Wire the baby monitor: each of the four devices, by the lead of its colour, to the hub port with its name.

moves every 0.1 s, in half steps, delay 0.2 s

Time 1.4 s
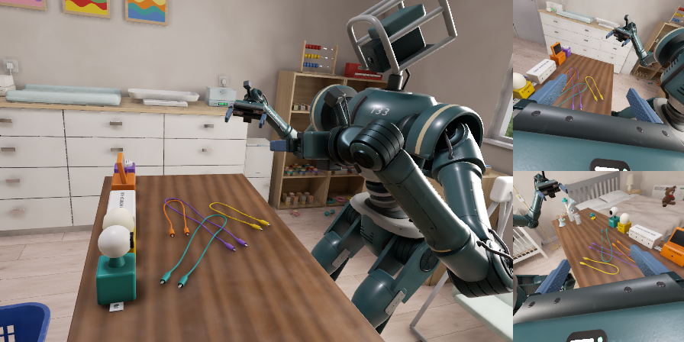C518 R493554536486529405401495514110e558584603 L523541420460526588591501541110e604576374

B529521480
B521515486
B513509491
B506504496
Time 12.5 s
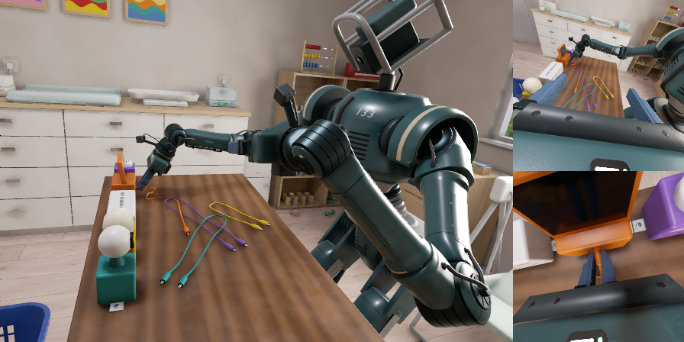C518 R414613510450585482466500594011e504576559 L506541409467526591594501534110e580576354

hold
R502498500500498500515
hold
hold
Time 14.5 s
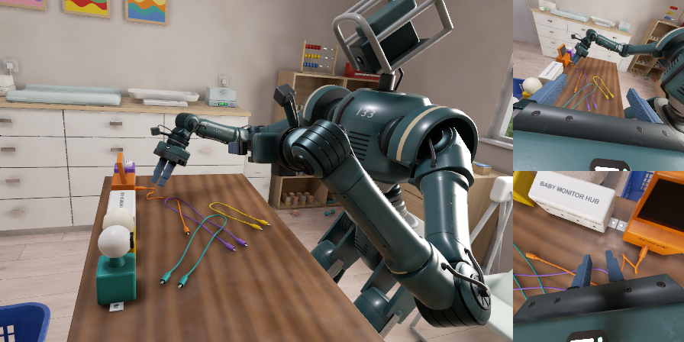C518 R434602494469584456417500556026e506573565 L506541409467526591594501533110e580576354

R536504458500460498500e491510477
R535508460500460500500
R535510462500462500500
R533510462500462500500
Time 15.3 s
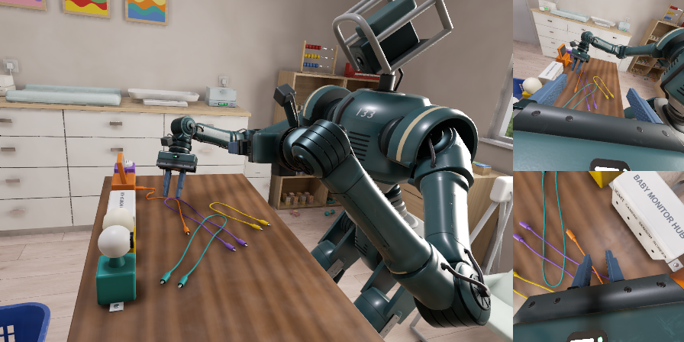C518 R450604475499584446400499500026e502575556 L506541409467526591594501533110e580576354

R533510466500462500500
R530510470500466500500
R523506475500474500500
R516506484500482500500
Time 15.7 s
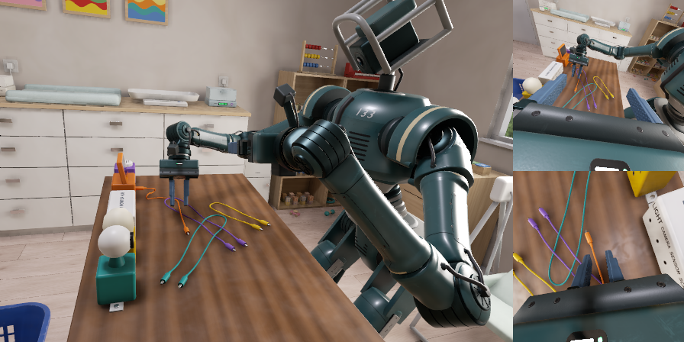C518 R457606468515584448404500471026e499575549 L506541409467526591594501533110e580576354

hold
hold
hold
R503510490500500500493
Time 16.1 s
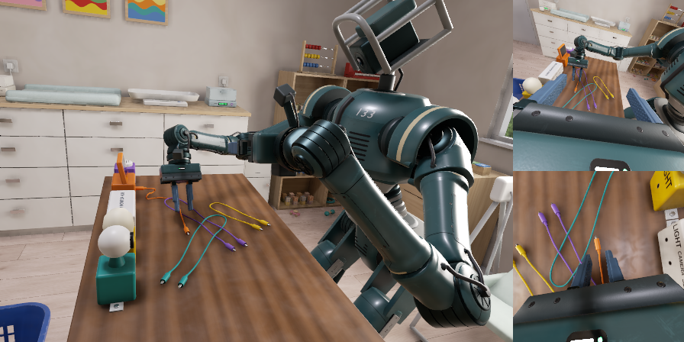C518 R461607464522584451409500458026e498575545 L506541409467526591594501533110e580576354

R507522481
R510534471
R512542469500502500500
R511540475
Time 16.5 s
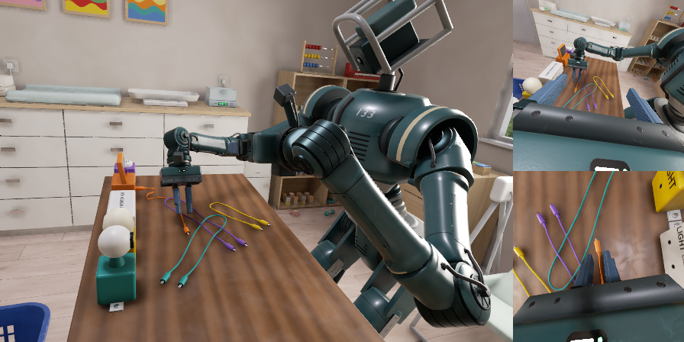C518 R462610462523584451409500458019e498576544 L506541409467526591594501533110e580576354

R506532487
R501520494
R500512498
hold
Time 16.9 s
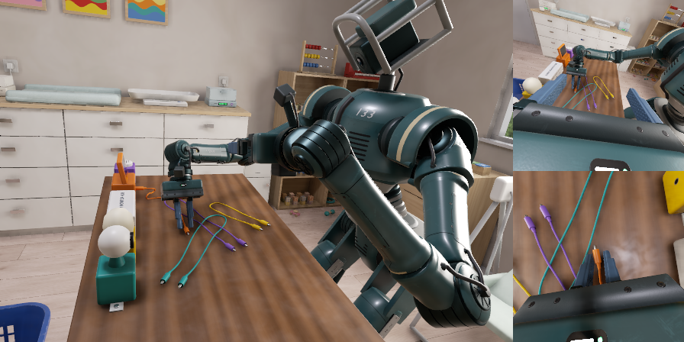C518 R464618457522584451409500459019e499579540 L506541409467526591594501533110e580576354

hold
R500502500500500500481
hold
hold
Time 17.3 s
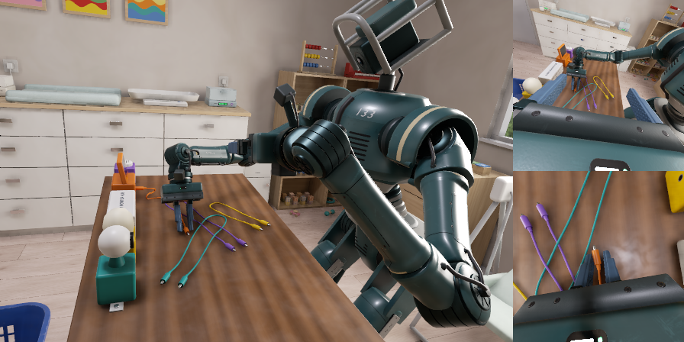C518 R464619456522584451409500459019e500580540 L506541409467526591594501533110e580576354

hold
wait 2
R500492500500506500500
R498478500500512500500
R496460501500520500500
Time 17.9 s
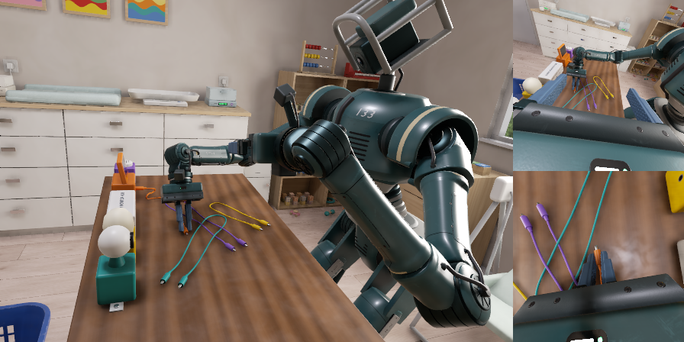C518 R464619456522584451409500459011e500580540 L506541409467526591594501533110e580576354

R491452505500526500500
R484462512500532500500e506498519
R480474518500536500500
R477484523500538500500
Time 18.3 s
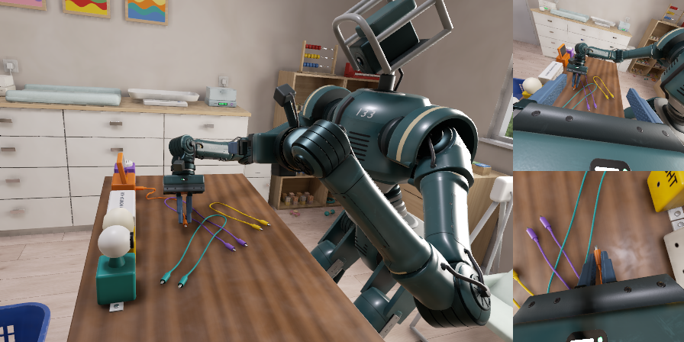C518 R463612457515584448404500472011e500578543 L506541409467526591594501533110e580576354

R474488527500538500500
R474492527500538500500
R474492527500538500500
R472490527500540500500
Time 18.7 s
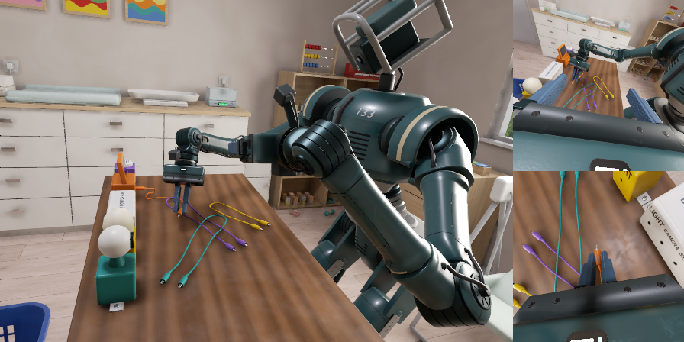C518 R458607462500584446400500500011e502579549 L506541409467526591594501533110e580576354

R474492527500540500500
R474496527500538500500
R476498527500538500500
R476502527500538500500
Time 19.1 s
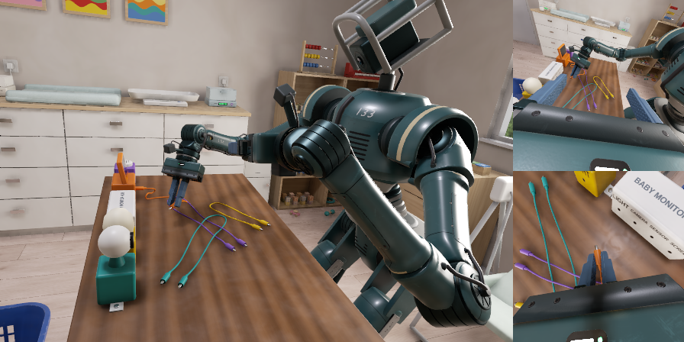C518 R452605468485584449404500529011e504579553 L506541409467526591594501533110e580576354

R476506529500540500500
R476508529502540500500e510512501
R476508527502538500500
R476508527500538500500
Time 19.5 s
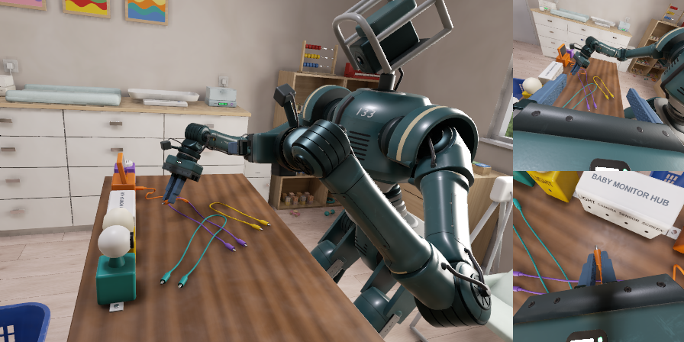C518 R447606474471584455417501556011e505579556 L506541409467526591594501533110e580576354

R476508529500538500500
R478510529500538500500
R477512525500538500500
R472516516502536500500
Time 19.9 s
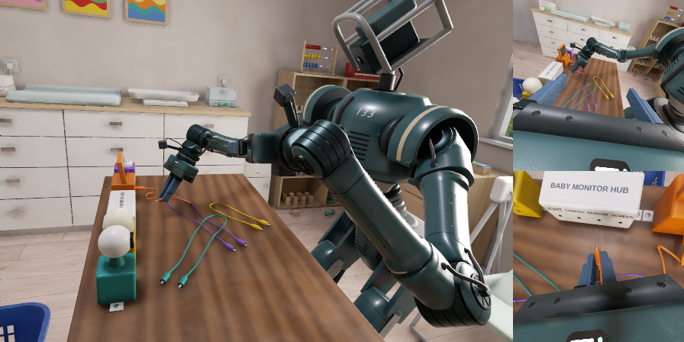C518 R441608480459585466437500577011e507581556 L506541409467526591594501533110e580576354

R469518508502532500500
R474518501500522500500
R480514497500514500500
R488508498
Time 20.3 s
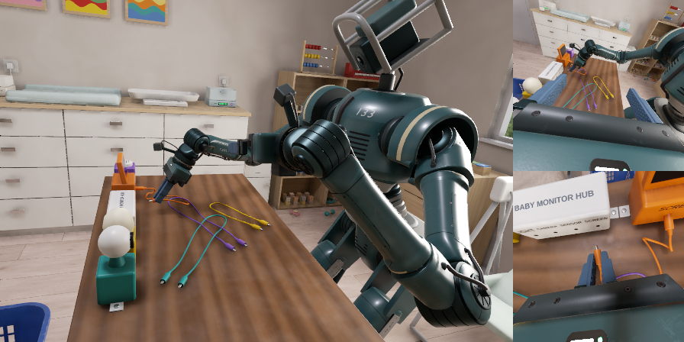C518 R435611484452585479460500592011e506583552 L506541409467526591594501533110e580576354

hold
hold
hold
R492500497
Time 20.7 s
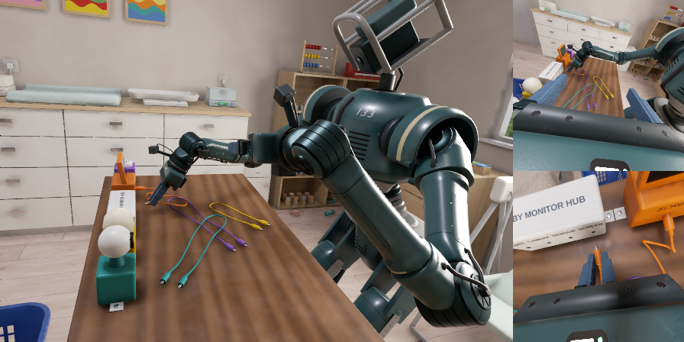C518 R432613483451585482466500594011e505583549 L506541409467526591594501533110e580576354

R485500494
R479498491
R475500491
R475498491
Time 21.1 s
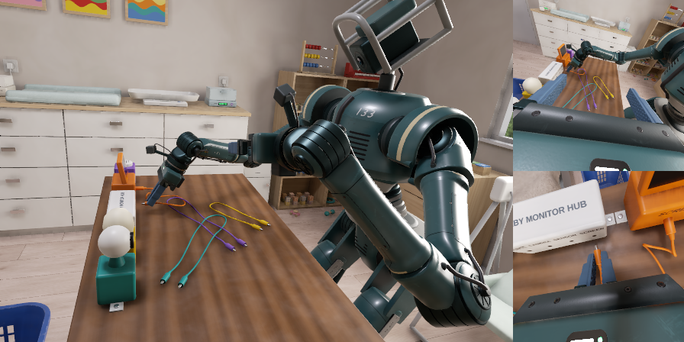C518 R430613483451585482465500594011e505583548 L506541409467526591594501533110e580576354

R479498493
R481498493
R479496491
R477496491498500504500
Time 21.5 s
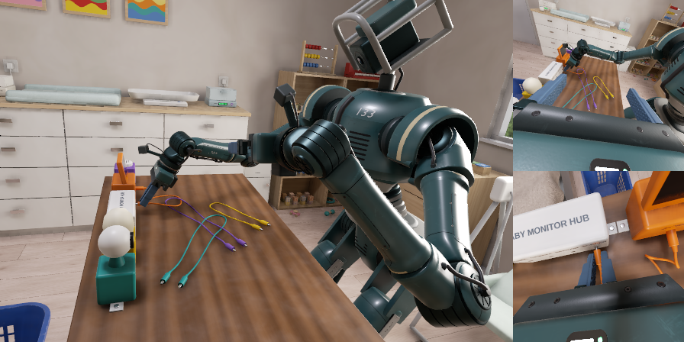C518 R426613481451586482465500594011e502581544 L506541409467526591594501533110e580576354

R477496493
R481494493
hold
hold
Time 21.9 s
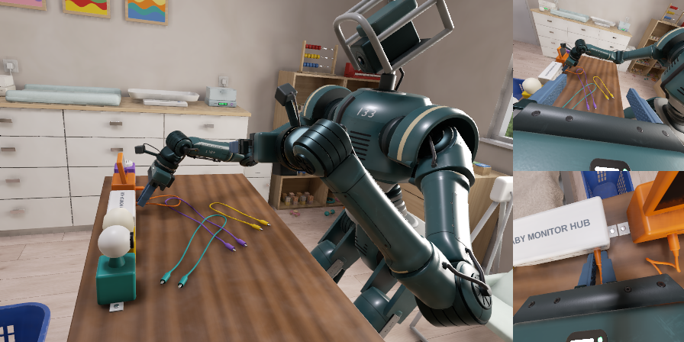C518 R424613481452586483465500594011e501580542 L507540409467526591594501533110e580576354

R488496496
R494498497
R498498500
R502498500
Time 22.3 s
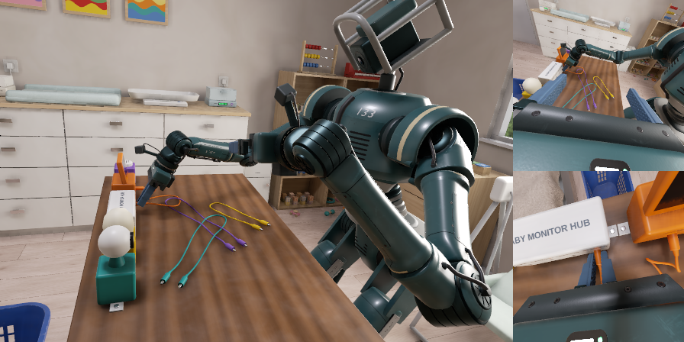C518 R424613481452586483465500594011e501580542 L506541409467526591594501533110e580576354

hold
hold
R502498500500500502515
hold
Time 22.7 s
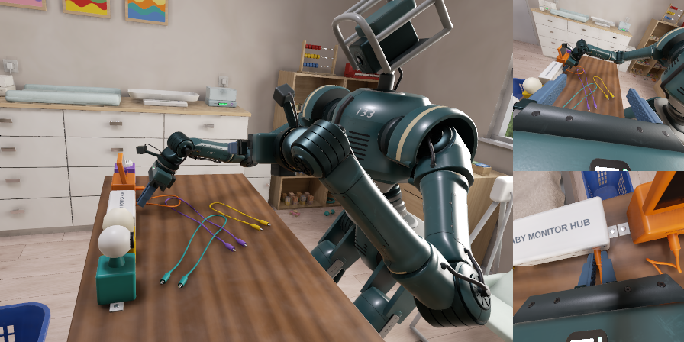C518 R424613481451585482465500594011e502581544 L506541409467526591594501534110e580576354

hold
R500502500
R500500500
R506492501500496498500
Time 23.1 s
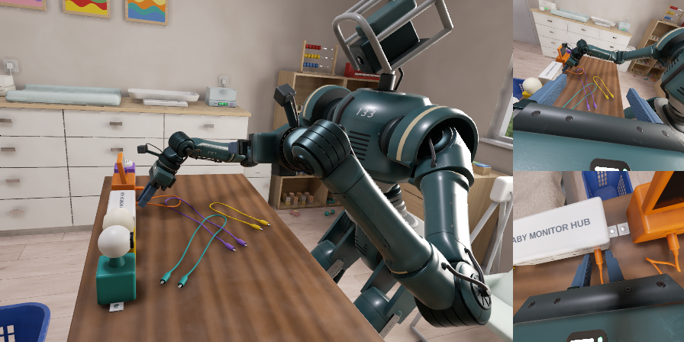C518 R425613481450585482465500594026e502581544 L506541409467526591594501533110e580576354

R512480502500492498500
R523468497500486500500
R534462486500480500500
R543466463500474500500
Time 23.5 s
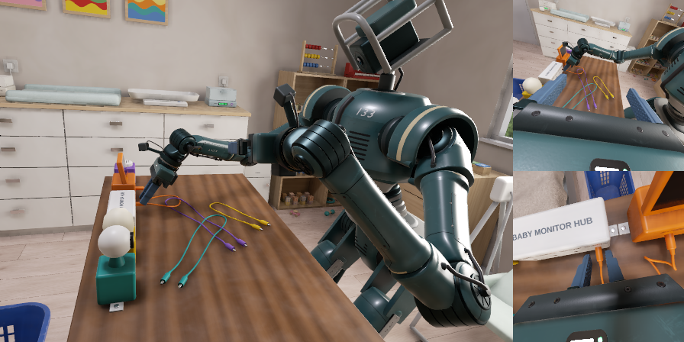C518 R426610481451585480461500592026e502581545 L506541409467526591594501533110e580576354

R548474438500472500500
R553482420500472500500
R554488410500472500500e494510455
R555492406500470500500
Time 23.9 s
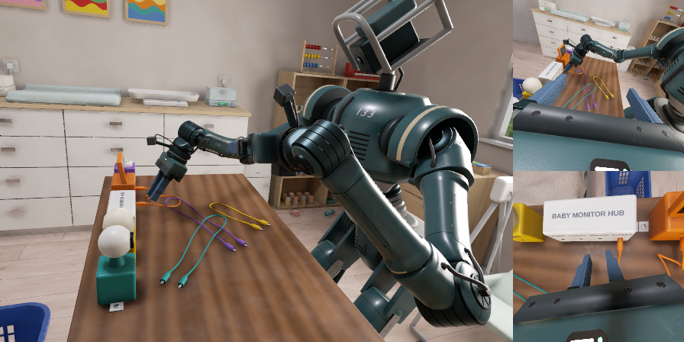C518 R436603471456585470444500583026e501580546 L506541409467526591594501533110e580576354

R557492407500470500500
R556494409500470500500
R556500409500468500500
R556510409500466500500
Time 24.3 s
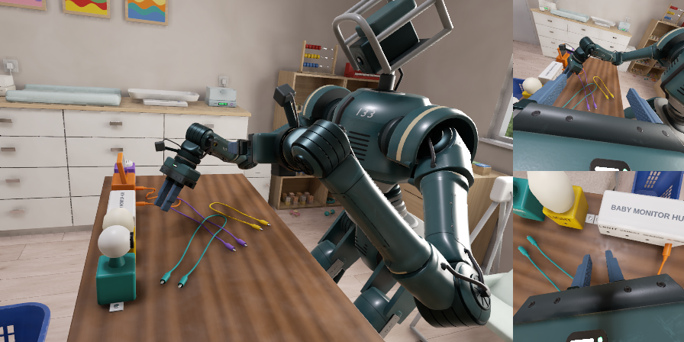C518 R449601450463585461427500569026e500581536 L506541409467526591594501533110e580576354

R556514409498464500500
R556516409498464500500
R556518410500464500500
R554516414500464500500e508500439
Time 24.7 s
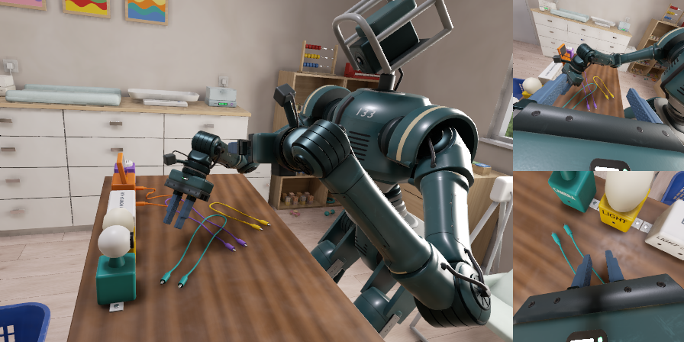C518 R462603430475584453412500547026e499581524 L506541409467526591594501533110e580576354

R548514424500468500500
R538512442500476500500
R525506463498484500500
R512502483
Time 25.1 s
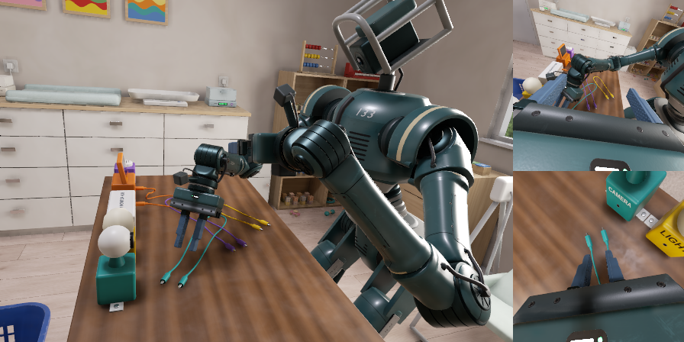C518 R473606413487584448403500524026e500580511 L506541409467526591594501533110e580576354

hold
hold
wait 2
R497510492
R496522483500498500500
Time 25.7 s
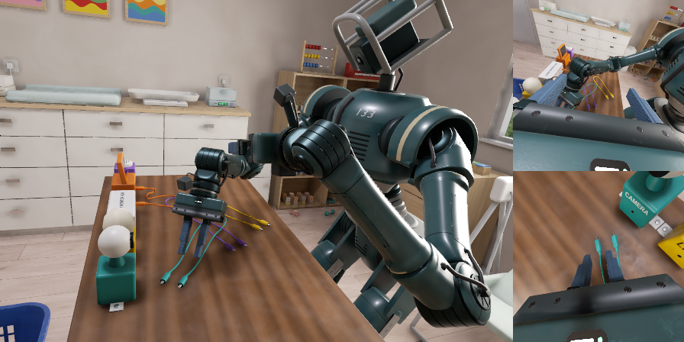C518 R475607409490584447402500519026e501580508 L506541409467526591594501533110e580576354

R495536473
R494544469500498500500
R495540475500498500500
R498530488
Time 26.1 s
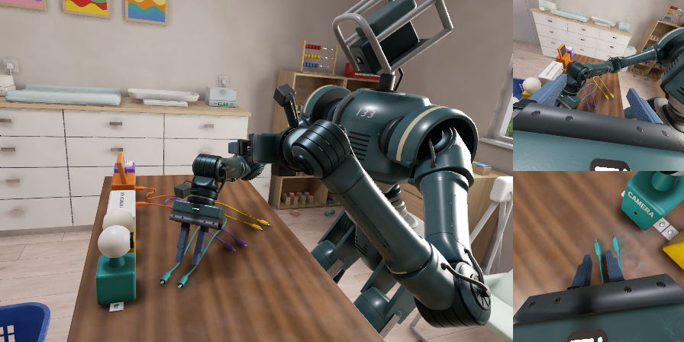C518 R474611406490584447402500518026e502580505 L506541409467526591594501533110e580576354

R499520496
R498510498
R500504498
hold
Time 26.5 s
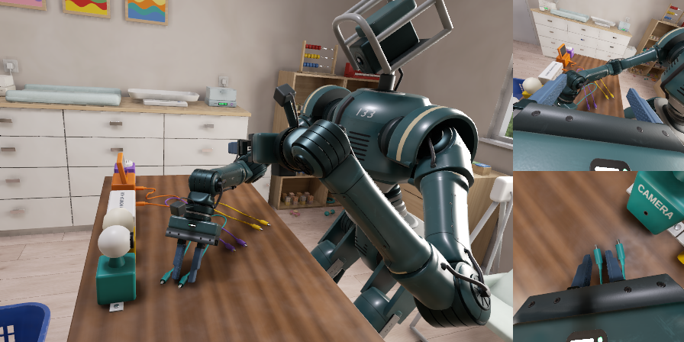C518 R474618402491584447402500517026e504581502 L506541409467526591594501533110e580576354

R500504500500500500474
hold
hold
hold
hold
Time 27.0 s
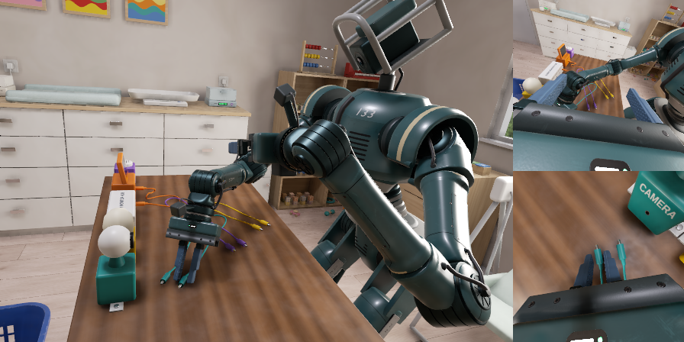C518 R474619402491584446401500517016e504581502 L506541409467526591594501533110e580576354

hold
R498502500
R498492500502506500500
R496478503500512500500
R493460511500518500500
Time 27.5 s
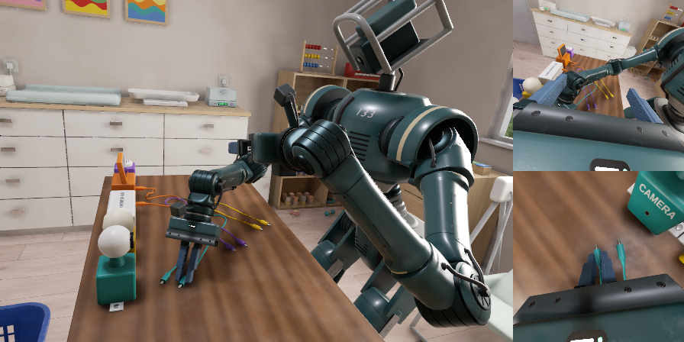C518 R474619402491584447402500518011e504581502 L506541409467526591594501533110e580576354

R484450528500526500500
R473456555500534500500e491506535
R463470580500536500500e493514552
R457480595500536500500
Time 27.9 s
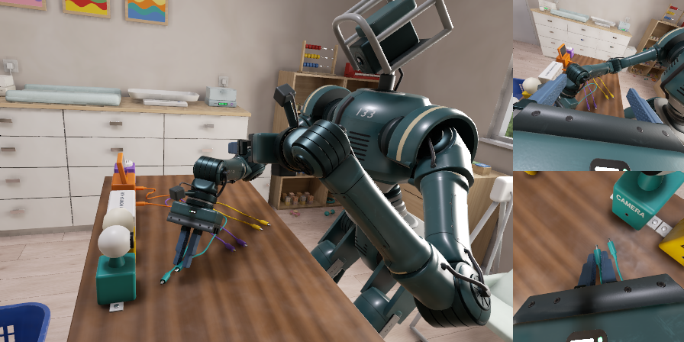C518 R471610407482584449406500534011e502580503 L506541409467526591594501533110e580576354

R455486601500538500500
R452492603500538500500
R452498603502538500500
R455504601502538498500
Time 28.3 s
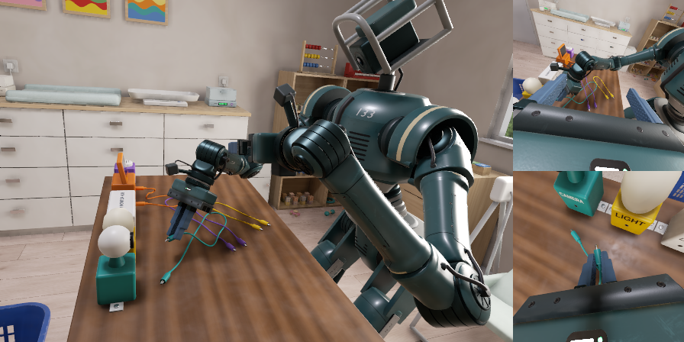C518 R462606427468584456419501559011e501583517 L506541409467526591594501533110e580576354

R457510599500538498500e511512556
R455514597500538500500e516512550
R456516591502538500500
R457520569502536500500
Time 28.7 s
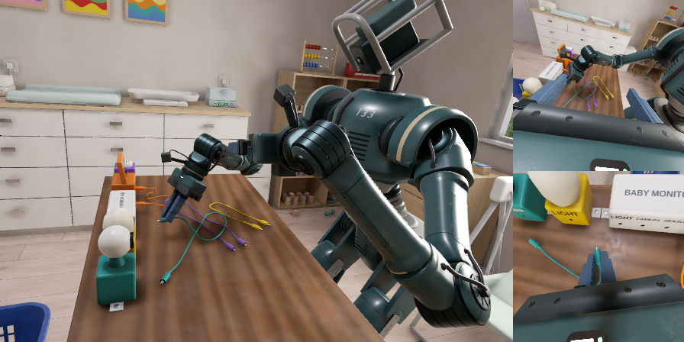C518 R451607450458585467439501580011e502585531 L506541409467526591594501533110e580576354

R458522543500532500500e497496510
R467520518500522500500e490490501
R477514503500514502500e491490495
R488506496
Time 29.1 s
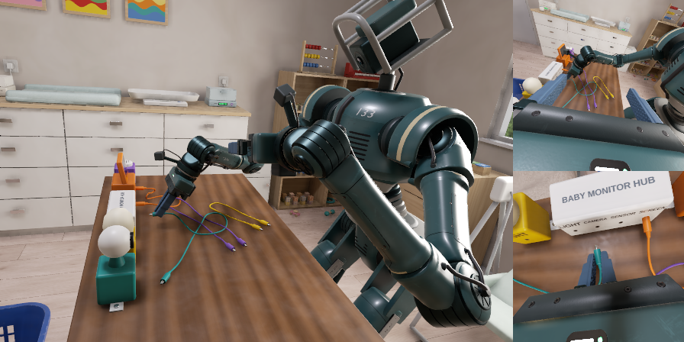C518 R442611463451585479461500592011e503585537 L506541409467526591594501534110e580576354

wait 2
R500500500
hold
R492500497
R485500494
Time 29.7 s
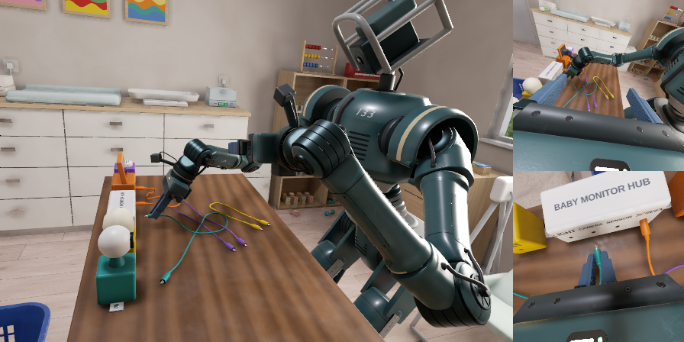C518 R440613463450585481465500594011e502584536 L506541409467526591594501533110e580576354

R479500493
R475500493
R475500491
R479498491e485482490
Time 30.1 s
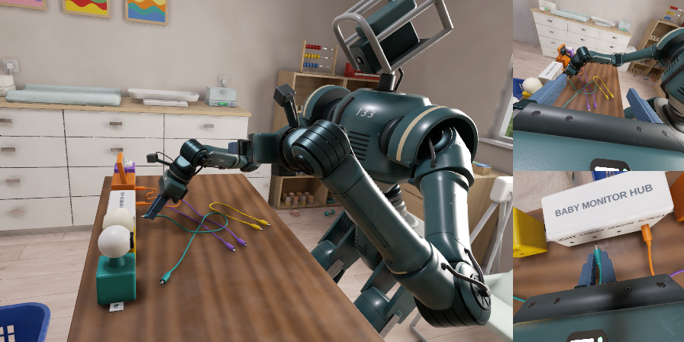C518 R437613462450585481465500594011e501583535 L506541409467526591594501533110e580576354

R481496493e483478494
R477494493e487480494
R475494493
R475494493
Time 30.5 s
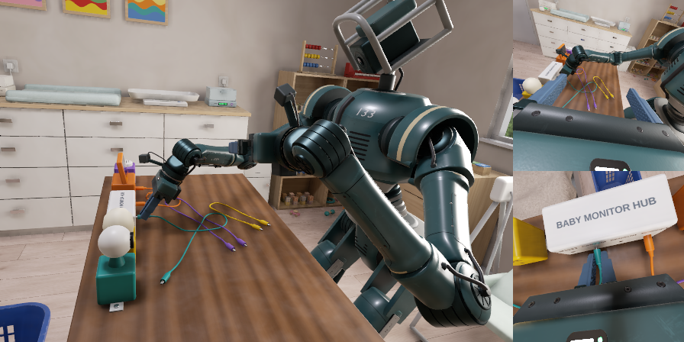C518 R433613460451585482465500594011e498580532 L506541409467526591594501533110e580576354

R479494493
hold
hold
R486496496
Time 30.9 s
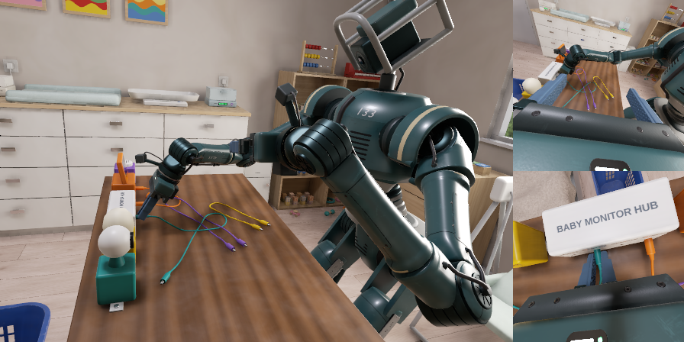C518 R432613460453586483465500594011e497578531 L507540409467526591594501533110e581576354

R494498499
R498498500
R502498500
hold
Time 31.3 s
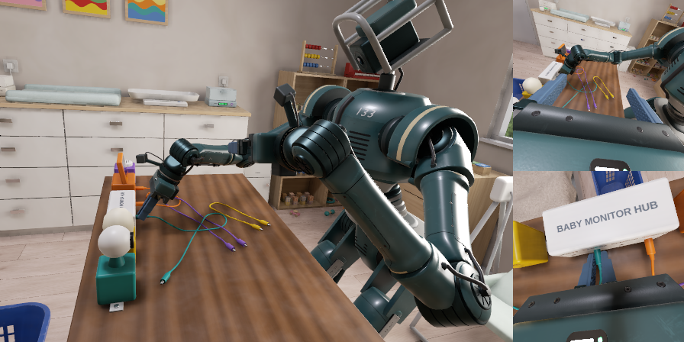C518 R432613460451585482465500594011e498578532 L506541409467526591594501534110e580576354

hold
R502498500500500500515
hold
hold
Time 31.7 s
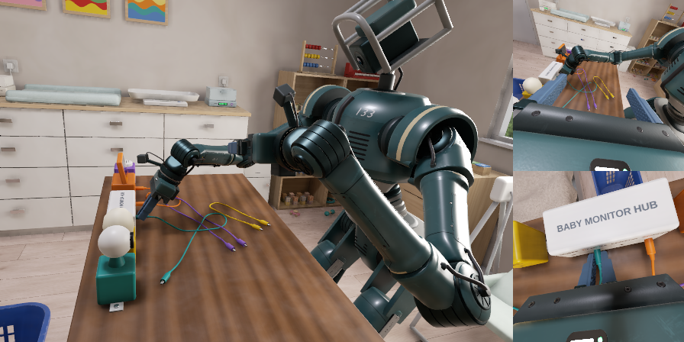C518 R432613460450585481465500594011e498579533 L506541409467526591594501534110e580576354

hold
L500500500500500500460
R506492503 L501504494498496498460
R512480504 L502510488497490496460
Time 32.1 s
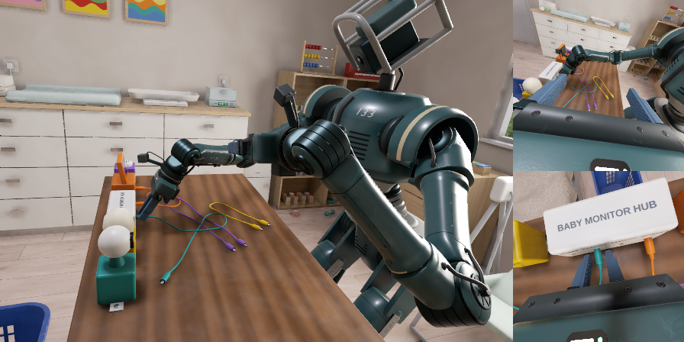C518 R432613460450585481465500594026e498579533 L506541409467526591594501533110e581576354

R521460507 L505518480495482491460
R531442510 L506524472494474487460
R539424513 L508528467492470485460
R543416514 L509530465490468485460
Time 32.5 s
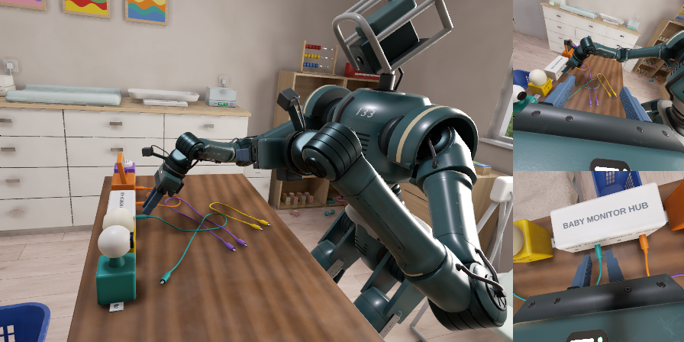C518 R436607461450585481465500594026e498578534 L507544405460530586590497543078e585575352

R542414516e482464518 L509532465490468485462
R539418513e477454519 L509532465490468485500
R529436510e480454518 L509532463490468483500
R519458507e486462514 L509530461490468483500
